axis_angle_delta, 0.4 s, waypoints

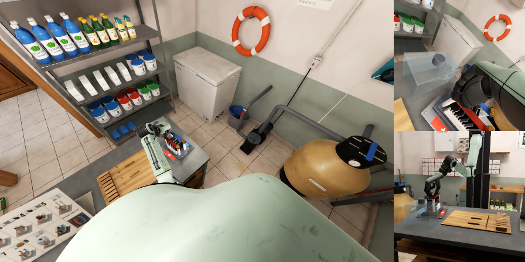R 621 -219 163, 1 0 -100, 41 -91 1, 1, tips 31 49 146, 30 64 149, 8 74 150, -14 52 67. Base. Camera 88 -47 940, 43 -39 -82, -67 -74 0

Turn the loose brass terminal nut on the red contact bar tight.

position: -0.6 -0.1 -0.1; rotation: 0.00 0.03 -1.00 22.5; gripper: 0.0; thumb: -0.8 1.4 -0.6; index: -0.1 -0.8 -0.4; middle: -0.1 -1.4 -0.6; ring: 0.0 0.0 0.0
base: 0.0 0.0 -0.1
